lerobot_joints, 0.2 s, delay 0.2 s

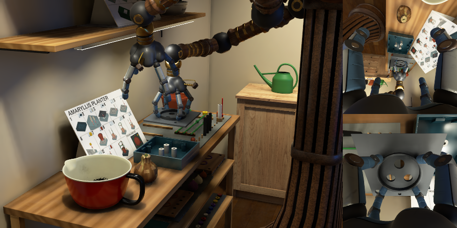R joints 7 63 -90 95 61 -94 35, 544 160 164, 3 -3 -100, 61 79 -1, 121, tips 0 -71 179, 69 0 178, 0 69 179, -71 0 179. L joints 107 119 -110 119 136 -54 -129, 405 561 399, 13 -37 -92, 46 85 -28, 195, tips 0 110 179, 110 0 179, 0 -110 179, -110 0 179. Torso joints 494. Base. Camera -483 1939 775, 48 -83 -29, -86 -50 0
{"right_j1.pos": 6.8, "right_j2.pos": 62.9, "right_j3.pos": -89.8, "right_j4.pos": 95.4, "right_j5.pos": 61.2, "right_j6.pos": -94.1, "right_j7.pos": 35.4, "right_grip.pos": 62, "right_thumb_x.pos": 0.0, "right_thumb_y.pos": -71.2, "right_thumb_z.pos": 178.8, "right_index_x.pos": 69.5, "right_index_y.pos": 0.2, "right_index_z.pos": 178.4, "right_middle_x.pos": -0.3, "right_middle_y.pos": 69.0, "right_middle_z.pos": 178.7, "right_ring_x.pos": -70.8, "right_ring_y.pos": -0.2, "right_ring_z.pos": 178.5, "left_j1.pos": 107.2, "left_j2.pos": 119.4, "left_j3.pos": -110.5, "left_j4.pos": 119.2, "left_j5.pos": 135.9, "left_j6.pos": -54.1, "left_j7.pos": -129.5, "left_grip.pos": 100, "left_thumb_x.pos": 0.0, "left_thumb_y.pos": 109.6, "left_thumb_z.pos": 178.8, "left_index_x.pos": 109.9, "left_index_y.pos": -0.1, "left_index_z.pos": 179.3, "left_middle_x.pos": 0.0, "left_middle_y.pos": -109.5, "left_middle_z.pos": 179.0, "left_ring_x.pos": -109.9, "left_ring_y.pos": -0.1, "left_ring_z.pos": 179.1, "t1.pos": 493.7, "forward.pos": 0.0, "left.pos": 0.0, "turn_left.pos": 0.0}

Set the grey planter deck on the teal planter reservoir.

{"right_j1.pos": -5.5, "right_j2.pos": 61.9, "right_j3.pos": -88.2, "right_j4.pos": 86.6, "right_j5.pos": 59.6, "right_j6.pos": -91.6, "right_j7.pos": 39.3, "right_grip.pos": 54, "right_thumb_x.pos": 0.0, "right_thumb_y.pos": -43.9, "right_thumb_z.pos": 173.8, "right_index_x.pos": 30.9, "right_index_y.pos": 0.0, "right_index_z.pos": 169.3, "right_middle_x.pos": -0.2, "right_middle_y.pos": 30.3, "right_middle_z.pos": 168.7, "right_ring_x.pos": -31.4, "right_ring_y.pos": -0.5, "right_ring_z.pos": 169.5, "left_j1.pos": 107.2, "left_j2.pos": 119.4, "left_j3.pos": -110.6, "left_j4.pos": 119.3, "left_j5.pos": 135.8, "left_j6.pos": -53.9, "left_j7.pos": -129.4, "left_grip.pos": 100, "left_thumb_x.pos": 0.0, "left_thumb_y.pos": 108.9, "left_thumb_z.pos": 179.3, "left_index_x.pos": 109.8, "left_index_y.pos": -0.1, "left_index_z.pos": 179.4, "left_middle_x.pos": 0.0, "left_middle_y.pos": -109.5, "left_middle_z.pos": 179.1, "left_ring_x.pos": -109.8, "left_ring_y.pos": -0.1, "left_ring_z.pos": 179.1, "t1.pos": 495.2, "forward.pos": 0.0, "left.pos": 0.0, "turn_left.pos": 0.0}
